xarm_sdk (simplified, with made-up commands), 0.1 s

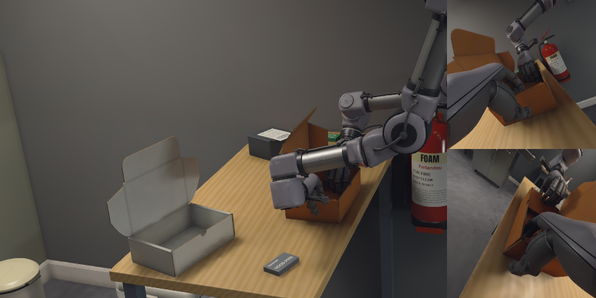R 385 -118 866, 1 4 -100, 12 99 5, 61, tips 15 9 124, 24 85 126, 5 85 125, -14 84 122, -36 85 109. L 411 98 908, -4 -52 -85, -16 85 -51, 36, tips 15 -22 124, 23 -72 125, 5 -75 126, -13 -75 122, -34 -74 109. Base. Camera -124 1624 1665, 44 -83 -34, -90 -43 -11
right.set_servo_cartesian([384.9, -117.6, 865.7, 177.4, 0.4, 173.2])
right.set_gripper_position(536)
right.move_thumb(15.0, 9.2, 123.9)
right.move_index(23.9, 84.8, 125.9)
right.move_middle(5.0, 84.6, 125.4)
right.move_ring(-14.1, 84.2, 122.0)
right.move_little(-36.0, 84.7, 109.4)
left.set_servo_cartesian([411.2, 98.1, 908.0, -149.2, -6.4, -173.3])
left.set_gripper_position(320)
left.move_thumb(14.9, -22.4, 124.2)
left.move_index(22.7, -72.1, 125.2)
left.move_middle(5.0, -75.1, 126.4)
left.move_ring(-13.3, -75.4, 121.9)
left.move_little(-33.7, -73.7, 109.4)
base.move(0.0, 0.0, 0.0)

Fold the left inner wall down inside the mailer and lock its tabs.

right.set_servo_cartesian([380.2, -117.6, 851.8, 179.1, -0.1, 173.1])
right.set_gripper_position(582)
right.move_thumb(15.0, 7.9, 124.8)
right.move_index(23.9, 79.9, 124.9)
right.move_middle(5.0, 97.5, 128.0)
right.move_ring(-13.8, 84.3, 122.0)
right.move_little(-36.2, 84.8, 109.4)
left.set_servo_cartesian([408.3, 101.6, 902.6, -150.1, -7.1, -173.0])
left.set_gripper_position(305)
left.move_thumb(14.9, -21.8, 124.4)
left.move_index(22.8, -71.2, 125.1)
left.move_middle(5.0, -71.9, 125.6)
left.move_ring(-12.3, -68.8, 121.8)
left.move_little(-33.2, -72.4, 109.4)
base.move(0.2, 0.0, 0.0)
